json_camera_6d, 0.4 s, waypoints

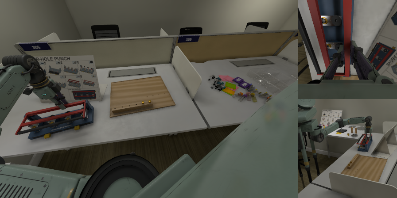R -487 35 561, 0 69 73, -32 -69 65, 16. Base. Head -32 48. Camera 543, 0 -67 -74
{"arm": {"position": [-0.487, 0.035, 0.561], "rotation": [-0.946, 0.238, -0.221, -0.325, -0.685, 0.652], "gripper": 0.016}, "base": [0.000, 0.000, 0.000], "head": [-0.560, 0.838]}

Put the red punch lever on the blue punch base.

{"arm": {"position": [-0.487, 0.040, 0.566], "rotation": [-0.949, 0.232, -0.215, -0.316, -0.687, 0.654], "gripper": 0.000}, "base": [0.000, 0.000, 0.000], "head": [-0.560, 0.838]}
